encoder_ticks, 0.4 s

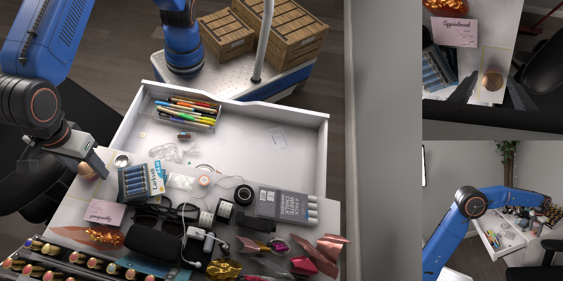R joints -48 34 72 0 74 3, 832 557 107, 0 0 -100, 71 -71 0, 72. Camera 696 959 709, -25 -45 -86, -86 51 -1
1500,2436,2865,2046,2888,2086,72

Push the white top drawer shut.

1477,2364,2919,2042,2893,2110,72
